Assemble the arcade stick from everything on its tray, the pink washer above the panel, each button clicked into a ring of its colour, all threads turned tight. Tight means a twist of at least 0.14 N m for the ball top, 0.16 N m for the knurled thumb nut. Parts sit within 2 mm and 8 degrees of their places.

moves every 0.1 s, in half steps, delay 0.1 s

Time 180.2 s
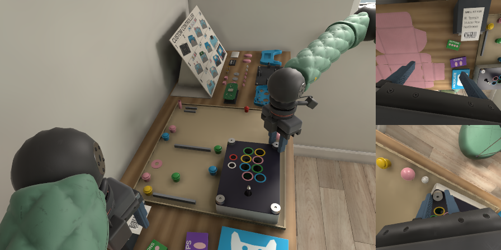C540 R556644387500600500543500410030e651589469 L465601293500600500553500585110e508564175

hold
R503496499500522500469
R503498499500548500500
R502498501499574502500
R503498502499596502500e497506498
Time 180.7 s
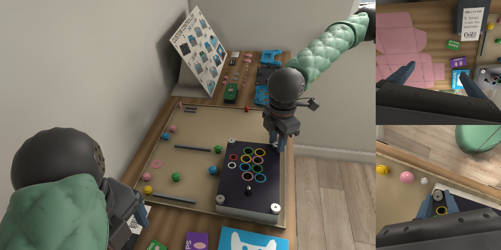C540 R556644387500600500526500403028e651589469 L465601293500600500553500585110e508564176

R504498501500604500500
R503498499500608500500
R503498499500610500500e492506497
R503498499500608500500
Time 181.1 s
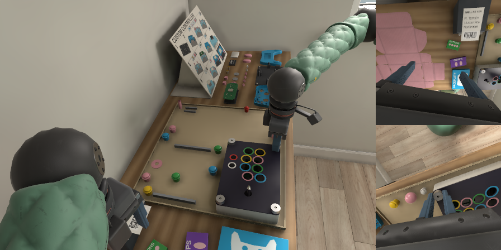C540 R556644387500600500452500412022e651590469 L465601293500600500553500585110e509564176

R503498499500604500500
R503498499500608500500e496506499
R503498499500606500500
R503498499500606500500
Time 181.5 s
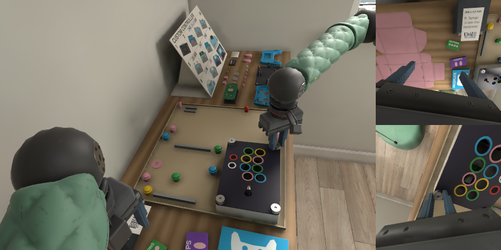C540 R556644387500600500403500476022e651590469 L465601293500600500553500585110e508565176

R501498498500606500500
R501498498499604502500e495510497
R501498498499606502500
R501498498499610502500e496506499
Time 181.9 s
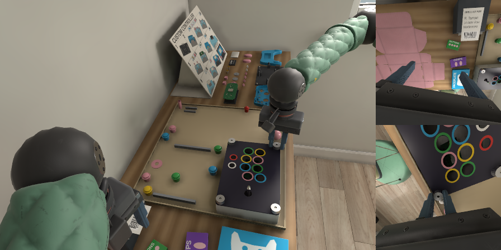C540 R556644387500600500415500553022e651592469 L465601293500600500553500585110e508564176

R501498498499608502500
R500498500500608500500
R500498500500608500500
R500498500499608502500e495506497
